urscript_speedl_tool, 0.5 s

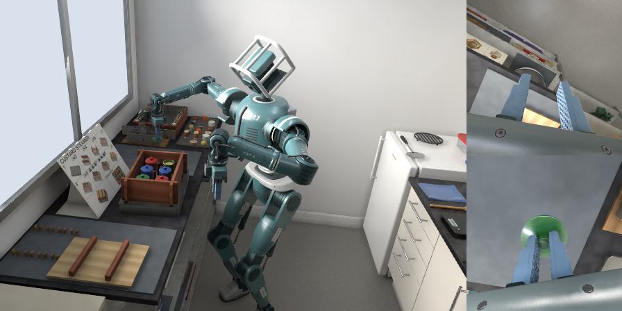R -361 904 2030, 0 100 1, -37 -1 93, 14. L -11 751 1221, 0 100 0, 20 0 -98, 34. Base. Camera 1838, 3 44 90, 100 -6 0

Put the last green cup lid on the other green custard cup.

speedl(in_tool([0.010, -0.226, -0.072, 0.01, 0.01, 0.00]), a=5) # right
rq_move(255) # right
speedl(in_tool([0.000, 0.000, 0.000, 0.00, 0.00, 0.00]), a=5) # left
rq_move(175) # left
set_base([0.000, 0.000, 0.000])
